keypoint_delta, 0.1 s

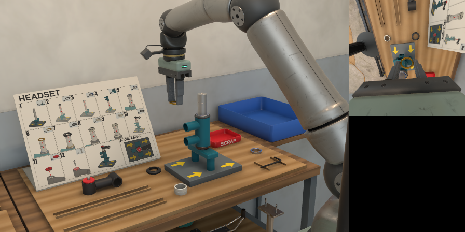R -7 325 1183, 0 100 -1, -52 1 85, 37. Camera 581, -1 30 95, 100 3 0

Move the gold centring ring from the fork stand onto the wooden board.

R458538490494500510505500493
